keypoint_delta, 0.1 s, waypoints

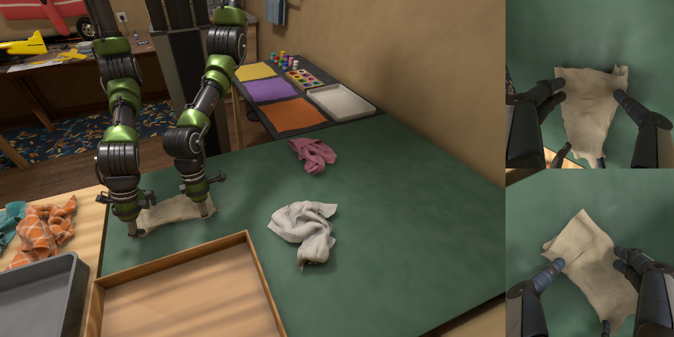R -344 568 391, -11 94 32, 7 -31 95, 71, tips 0 -45 145, 12 42 147, -12 42 147. L -183 568 445, -12 94 32, 30 34 -89, 70, tips 0 44 145, 12 -43 146, -12 -42 146. Base. Camera 600, -3 70 72, 100 4 0

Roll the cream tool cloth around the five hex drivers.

R501489499498503495499499506t500495500i500500500m500500500 L500501499501501494498499502t500503500i500500500m500500500 B500500500
